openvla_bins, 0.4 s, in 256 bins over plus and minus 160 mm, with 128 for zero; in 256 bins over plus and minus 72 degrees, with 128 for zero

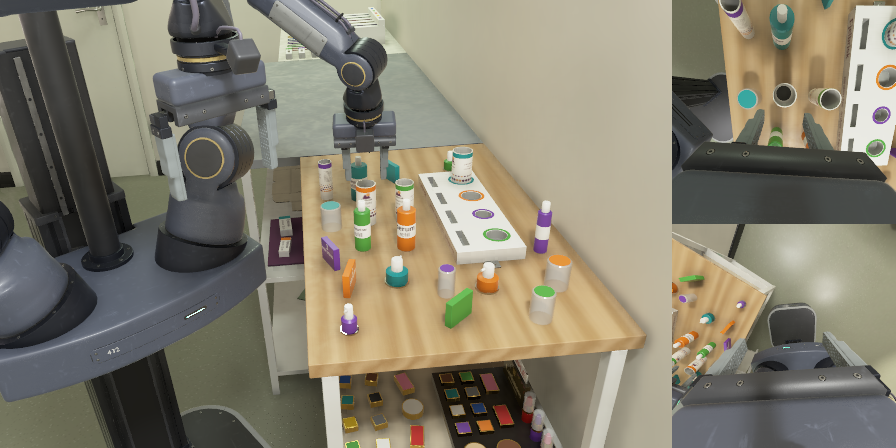R -127 -60 655, 5 88 48, -76 34 -55, 110. L 57 -99 1089, 6 74 67, 100 -4 -5, 55. Base. Camera 564, -5 -88 -48

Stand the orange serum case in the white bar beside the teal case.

128 128 128 128 128 128 255 130 133 160 128 128 128 128 128 128 128
